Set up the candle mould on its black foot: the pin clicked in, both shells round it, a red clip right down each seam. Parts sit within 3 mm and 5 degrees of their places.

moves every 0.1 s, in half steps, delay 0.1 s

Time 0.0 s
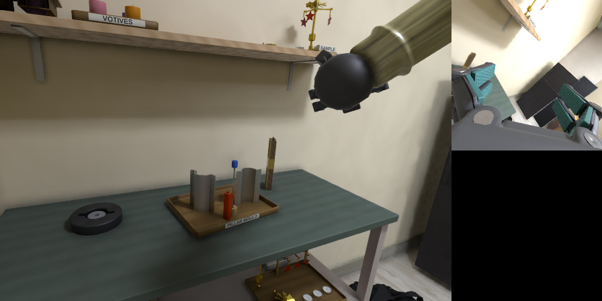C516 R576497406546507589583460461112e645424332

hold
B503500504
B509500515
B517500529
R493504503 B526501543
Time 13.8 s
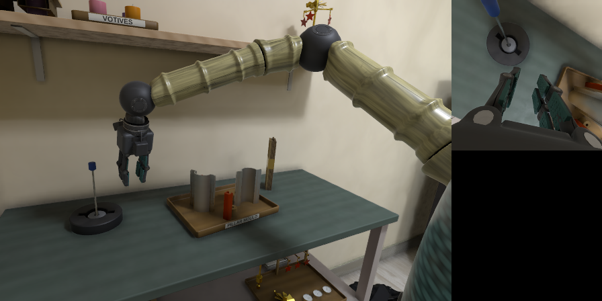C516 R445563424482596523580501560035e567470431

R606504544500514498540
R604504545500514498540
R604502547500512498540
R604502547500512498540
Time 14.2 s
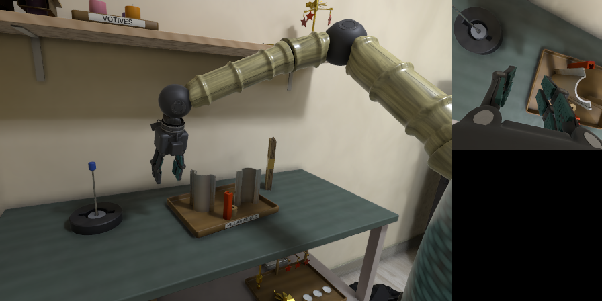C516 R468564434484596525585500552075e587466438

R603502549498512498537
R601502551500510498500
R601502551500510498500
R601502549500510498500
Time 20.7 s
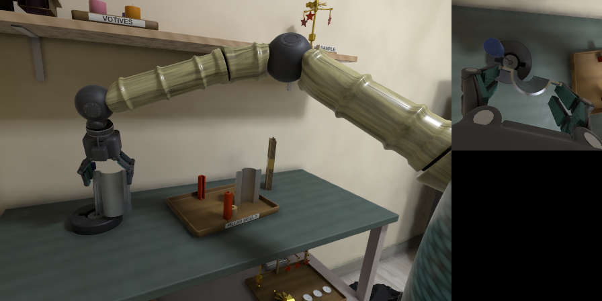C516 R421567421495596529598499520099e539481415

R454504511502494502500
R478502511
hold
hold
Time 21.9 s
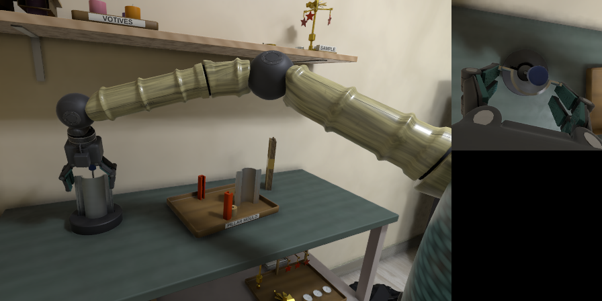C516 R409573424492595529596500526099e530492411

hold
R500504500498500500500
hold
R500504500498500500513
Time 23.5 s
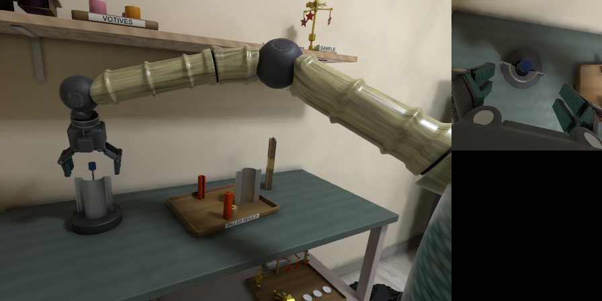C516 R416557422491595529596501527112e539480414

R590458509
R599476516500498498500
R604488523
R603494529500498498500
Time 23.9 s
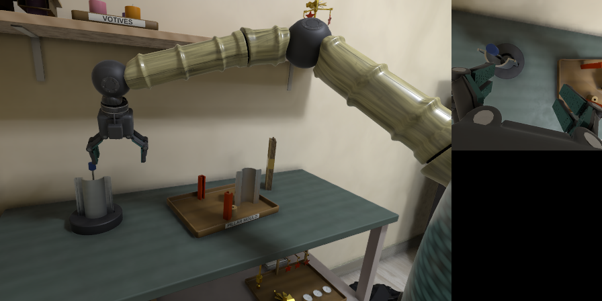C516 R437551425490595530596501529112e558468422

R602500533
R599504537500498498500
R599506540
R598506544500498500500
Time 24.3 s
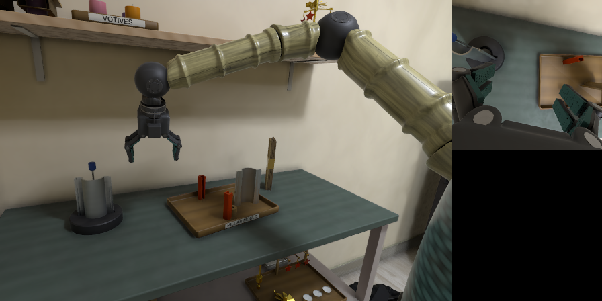C516 R459551432490595531595501530112e578463432

R596508546500496500500
R594512548
R591514549500498498500
R591514551
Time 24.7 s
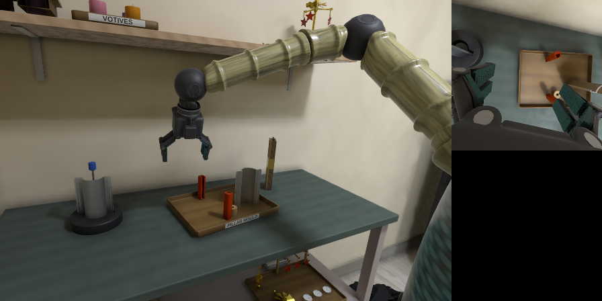C516 R479554443488594531595501533112e599463439

R591514551500498498500
R589514553
R589516553500498498500
R589516553502498498500
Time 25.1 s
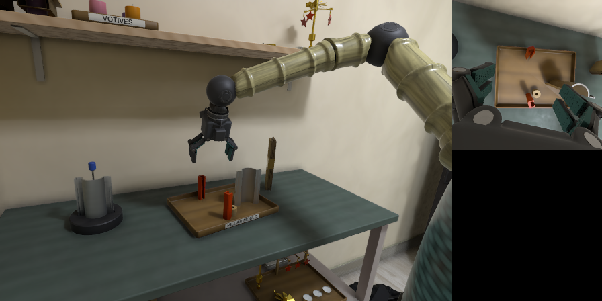C516 R499557454488594531594501534112e620466445

R589516553502498500500
R587516551e596536520
R585520550500498498500e590542519
R575522549
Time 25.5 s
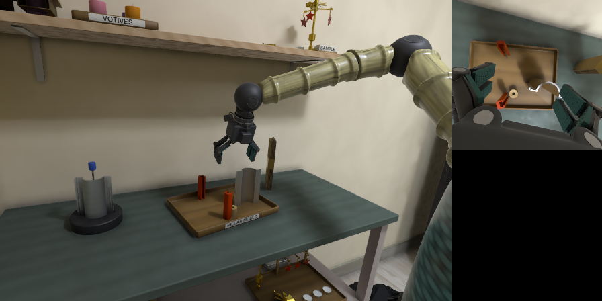C516 R519561465487594531593501536112e641474449

R553524535
R531522519502500500500
R513512508
hold
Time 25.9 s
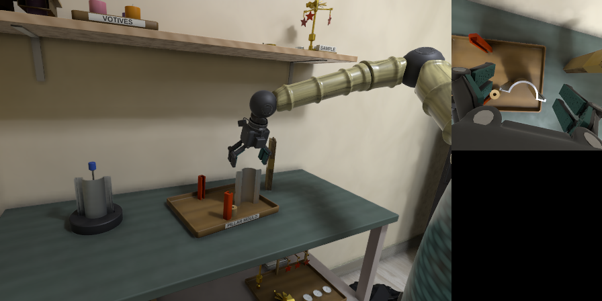C516 R527566471487594532593501536112e650479451

R498500498500500498500
R498500498
R498502500
R500512500
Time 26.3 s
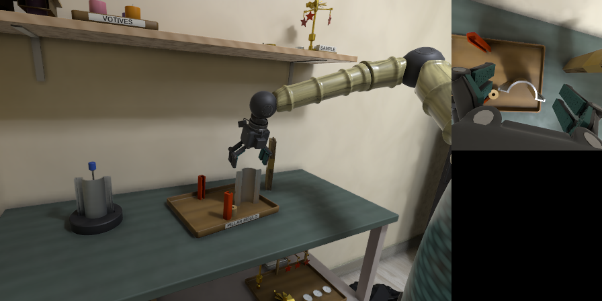C516 R527566471488594532593500536112e649479451

R498524500
R498528500
R498526500
R500516500
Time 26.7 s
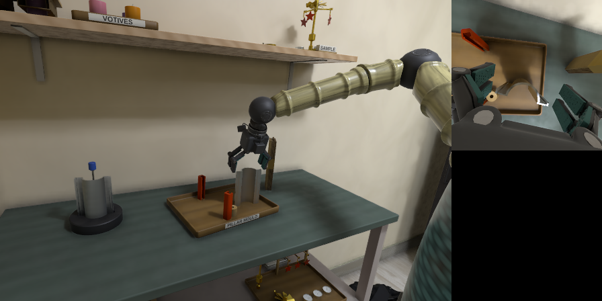C516 R527572471488594532593500536112e648480452

hold
hold
R498498498500500500476
hold
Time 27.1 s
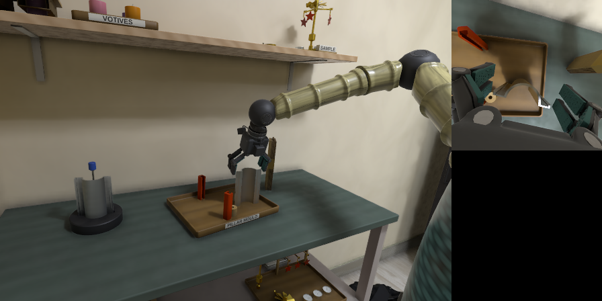C516 R527572471488594532593500536112e647480452

hold
hold
hold
hold
R500482500
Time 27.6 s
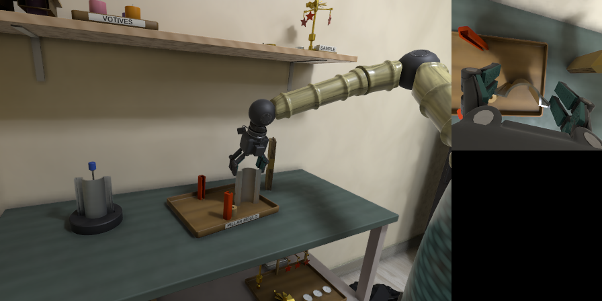C516 R527572471488594532593500536099e647480452

R498462500
R488450496
R473450492500502500500
R444462485
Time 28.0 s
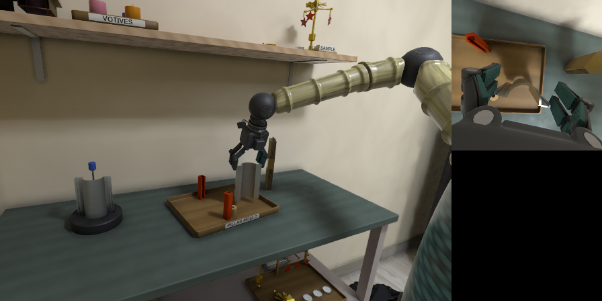C516 R525564471488594532593500536099e646476450

R416474480500502498500
R398486477498502498500
R393492474498502500500
R395498475500504502500
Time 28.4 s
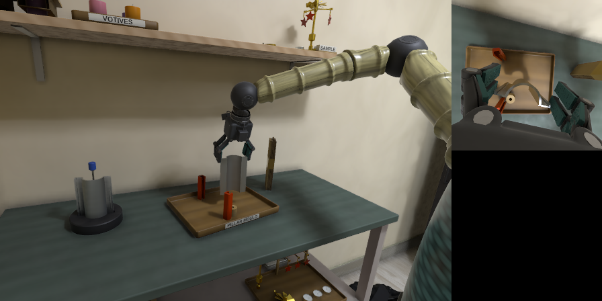C516 R507560467490595531594499534099e624470448

R394498477
R392500476500502502500
R392500476498504500500
R393502474
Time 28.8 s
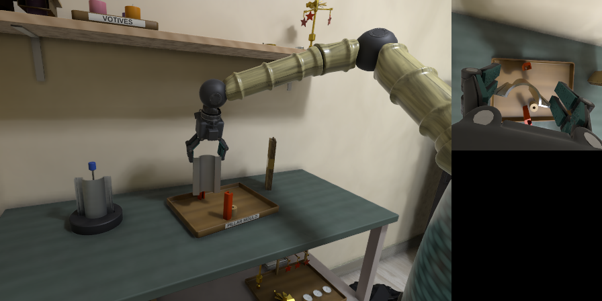C516 R484559462491595530595499532099e600469444

R395504475500502502500
R394506477500504502500
R394506477
R394508477500502500500
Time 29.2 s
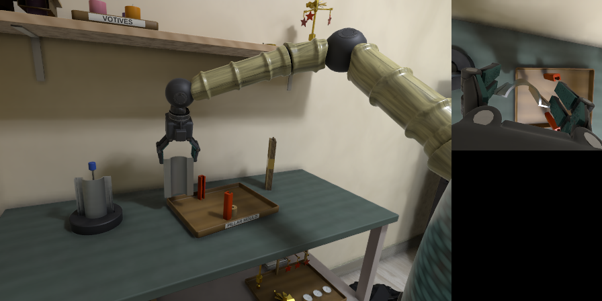C516 R463560458492595529596499529099e582472440

R394506477500504500500
R396504481500502502500
R399504484500502502500
R413502488
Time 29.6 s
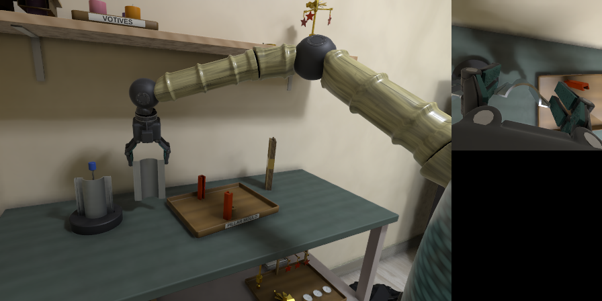C516 R437562453493596528596499527099e555481430

R425500490
R431498489
R431498487
R432500485
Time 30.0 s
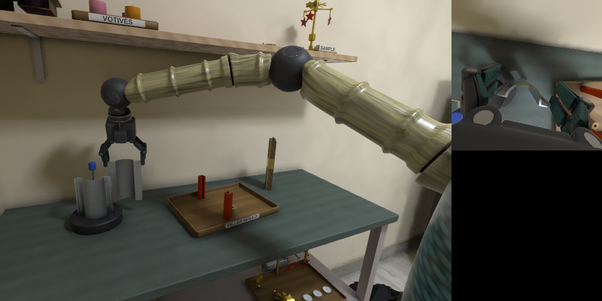C516 R420562450493596528596499527099e540489421

R434500481
R442502472
R455504466
R476506464
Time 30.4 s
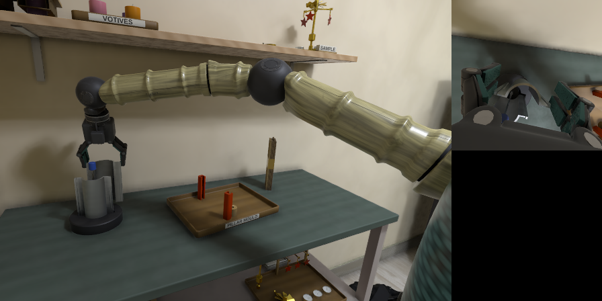C516 R406563445493596528596499527099e528497411

R495508467
R504504478
R503500492
hold
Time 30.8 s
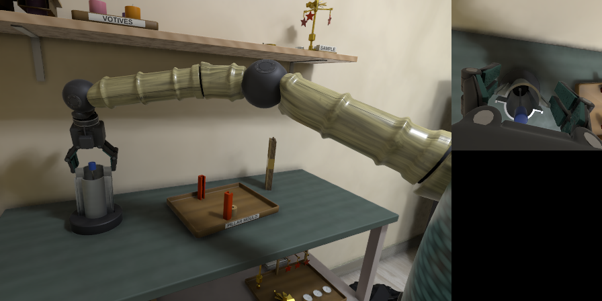C516 R405564439492595529596500527099e527496410

hold
R504504490500498500500
R507510483
R504516487
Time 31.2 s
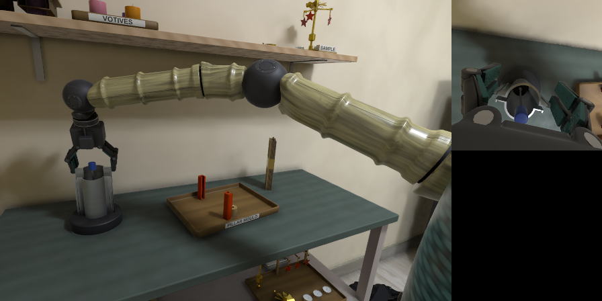C516 R405565438492595529596500527099e528495411

R501518496498500500500
R500522500
R502520500
R502510498
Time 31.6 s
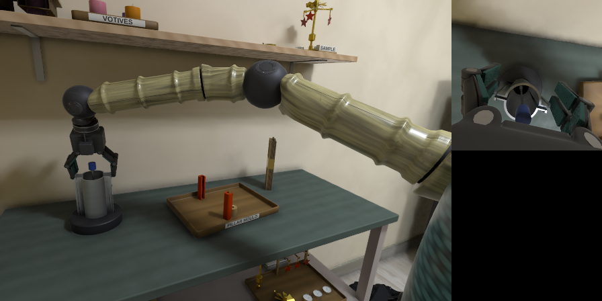C516 R405569437492596528596500528099e528497412

hold
hold
hold
R500502500500500500513
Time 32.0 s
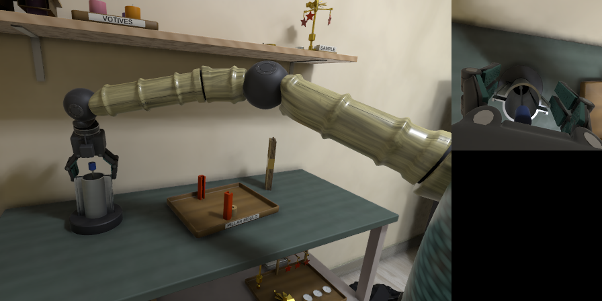C516 R405570437492596528596500528099e528497412

R500500500
hold
hold
R500498500
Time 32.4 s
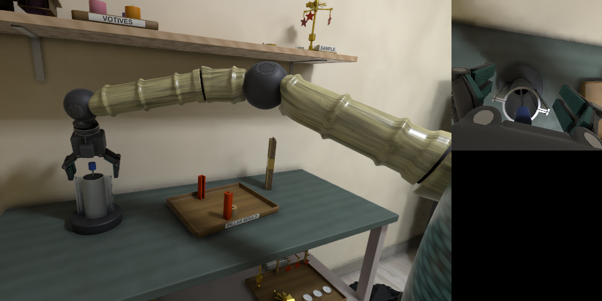C516 R405570437492596528596500528112e528497412

hold
hold
hold
R494490509500496500500
R490482523500488500500
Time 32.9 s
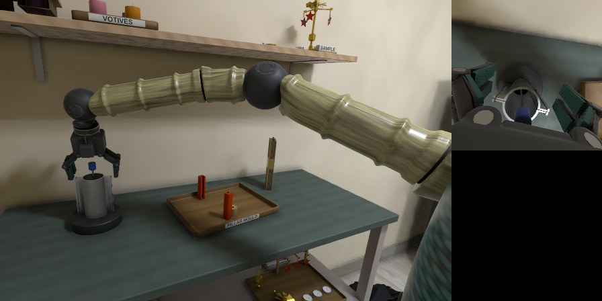C516 R405569438492596528596500529112e528498412

R496478540500476500500
R506478552500462500500
R523480556500452502500
R540488551500446502500
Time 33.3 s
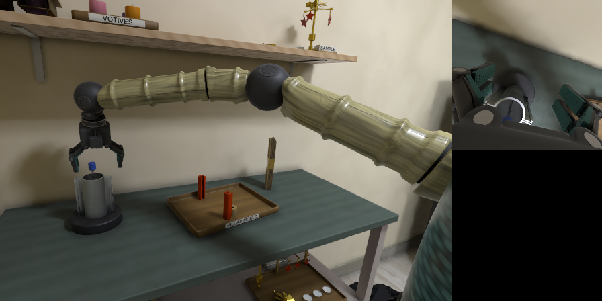C516 R406565448485596525585500553112e533498419

R551492545500446500500
R557496538500446500500
R561500534500446500500
R566502533498446500460
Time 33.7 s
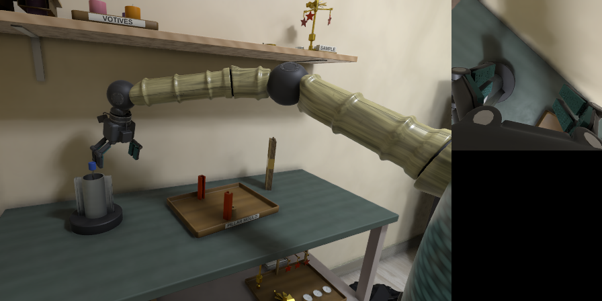C516 R419564457476595517556499583112e551496434

R569502534498448500460
R572506532498450500460
R572508528498450500460
R573506526498450500477
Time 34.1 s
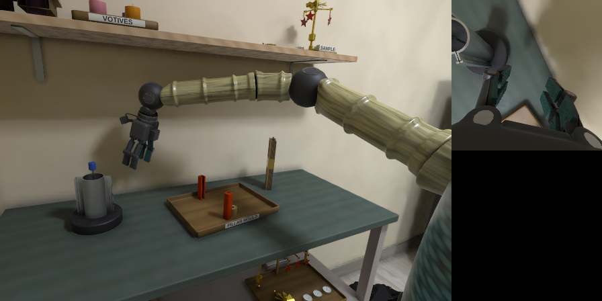C516 R434565463471595506520500598056e569498447

R577508527500450500500
R579508527500452500500
R581510525498452498500
R581510525498452498500
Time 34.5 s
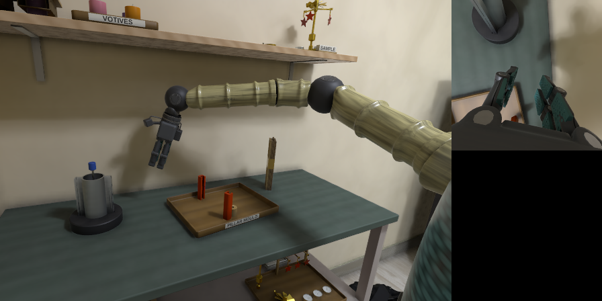C516 R449566468470595497488499599045e583502455

R583512526498454500500
R585512524498456500500
R588512522500456498500
R588512522500458498500
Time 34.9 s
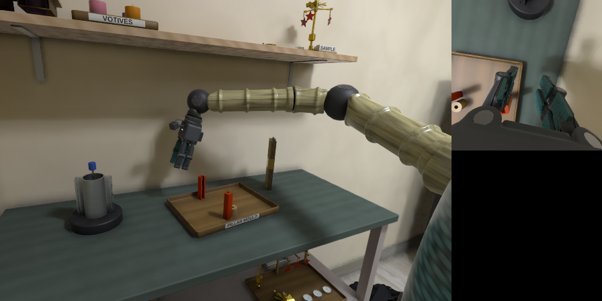C516 R470569474473595486451499587045e603509462

R584514520498460498500
R576514519498464498500
R557512513498474498500
R535508508500484498500
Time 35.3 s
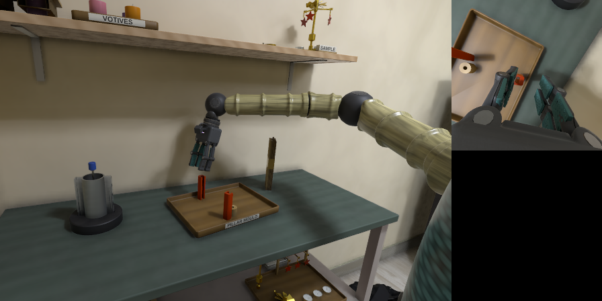C516 R487572478478595479430500572045e616513465

R516504503500492498500
hold
hold
hold
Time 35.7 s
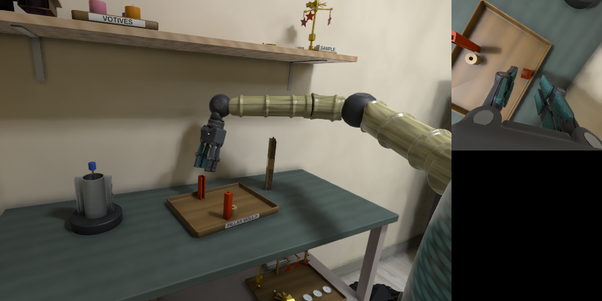C516 R489573479480595478428500569045e617514465

hold
hold
R498498498
hold
hold
R500498498
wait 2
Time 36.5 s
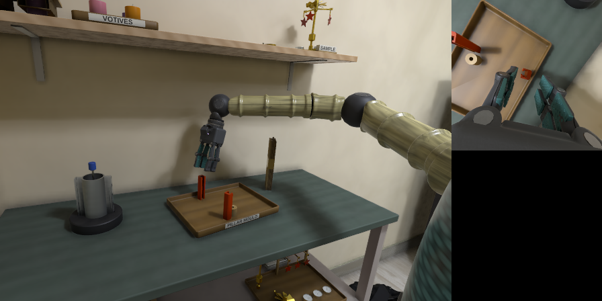C516 R489573479480596478428500569045e617513465

R501522494
R502544490500502502489
R500554490
R499548494
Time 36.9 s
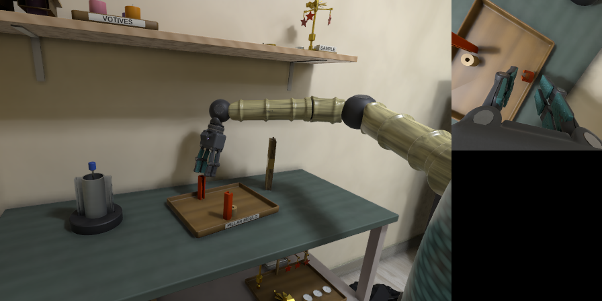C516 R489580477479595478428500570045e618516466

R497528495
hold
R500498498
R500498498500500500470
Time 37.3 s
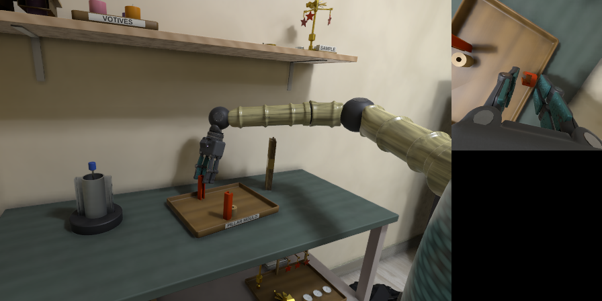C516 R488584477479595479428500570034e617518466

R500500498
hold
hold
hold
hold
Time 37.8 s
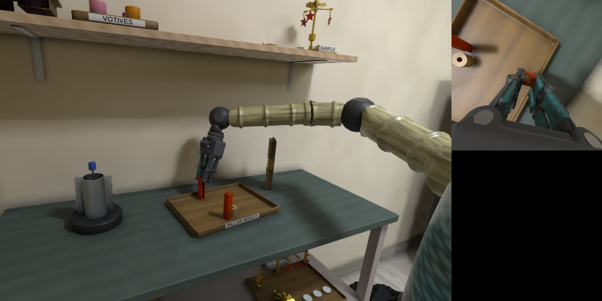C516 R489584477479595478428500570020e617518466

R498482500
R498464498500502500500
R493452493500506500500
R486452486500510500500
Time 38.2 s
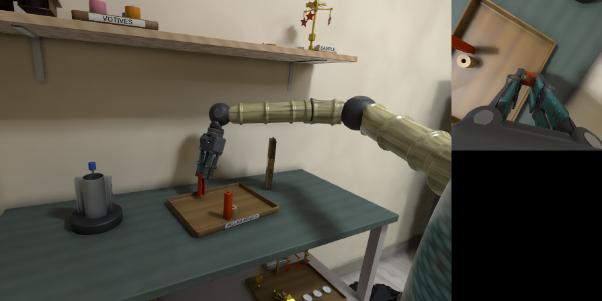C516 R488578476478595479430500571020e618515465

R470458473500524498500
R454464460500538498500
R443470452500546500500
R441470450500552502500
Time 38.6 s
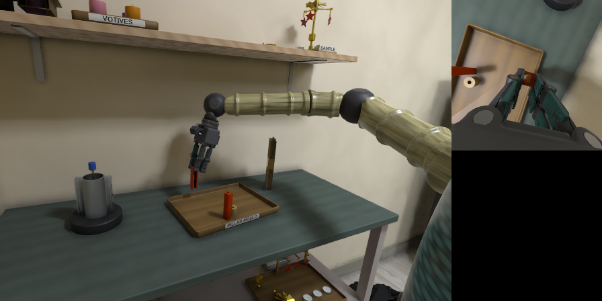C516 R479570469474595485450500587020e612508463

R442474448500554500500
R443474450502554500500
R443474450502554500500
R443472450500554500500
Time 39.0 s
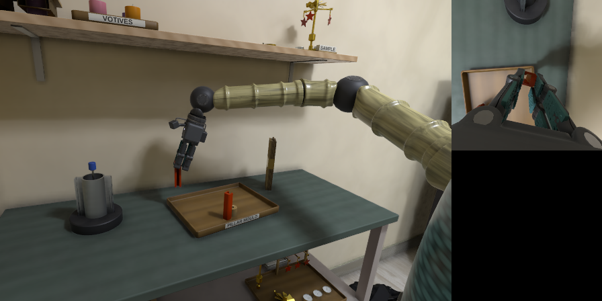C516 R466564458470595497489500599020e602498459

R445472452500556500500
R445474452500556500500
R445474452500556500500
R445474452500556500500
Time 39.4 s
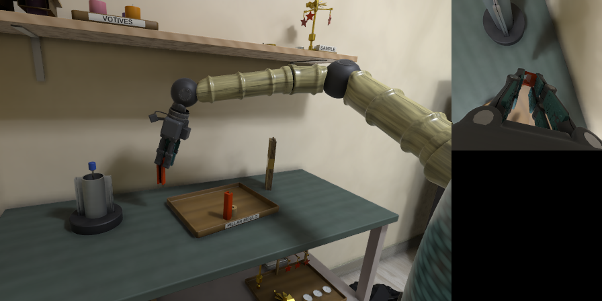C516 R454559448472596509530501595020e588487451

R447474453502554500500e431460452
R445474452502554500500
R445474452500556502500
R443476450500556502500
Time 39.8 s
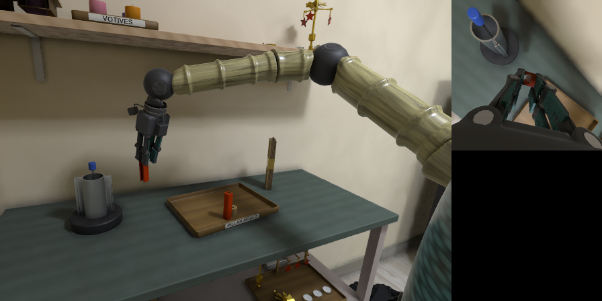C516 R442553438477595519566501575020e572479439

R443474450502554500500
R442472448502552500500
R443476450500548500500
R449480455500544500500
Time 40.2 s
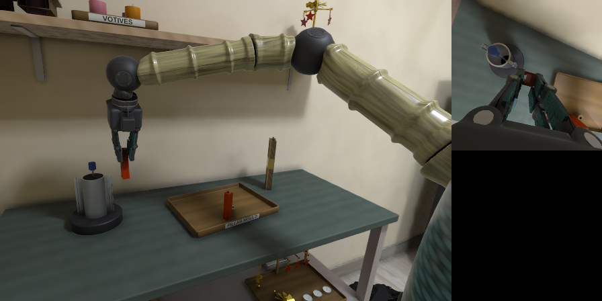C516 R429547427487595527590501543020e554474424

R463486468502532500500
R475492478502520500500
R488494488500510502500
hold
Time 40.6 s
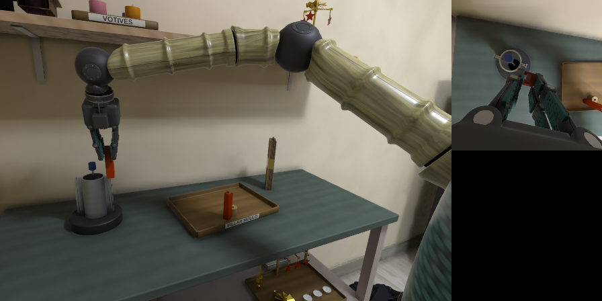C516 R423545422492595529596500527020e546474416

R502500500500500500500
hold
R498500502
R494500513
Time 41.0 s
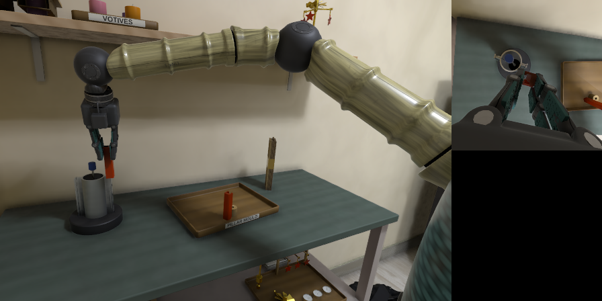C516 R423545422492595529596500527020e546474416

R492504527500500502500
R489504533
R489502529
R493500515
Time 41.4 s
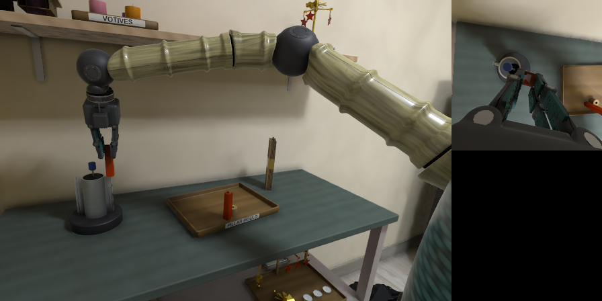C516 R421546429491595528596501527020e544477417

hold
hold
hold
hold
R500500502
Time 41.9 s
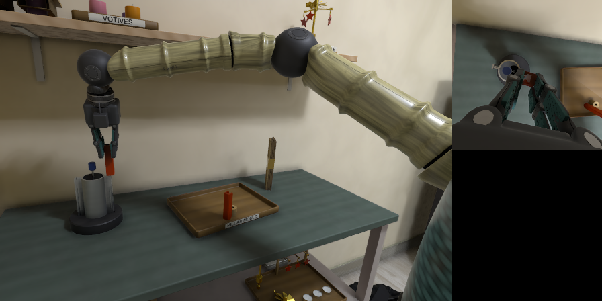C516 R420546429491595529596501527020e544477417

R502500502
hold
hold
R500500498
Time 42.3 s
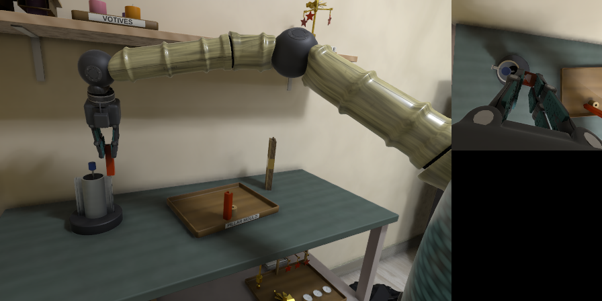C516 R421546430491595529596501527020e545477417

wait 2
R498502500500500502500
R498508498
R500514498
R500518500
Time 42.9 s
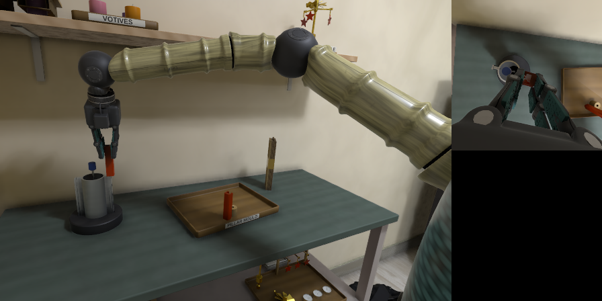C516 R420548429490595529596502526020e545477418

R500520500
R500518500
hold
hold
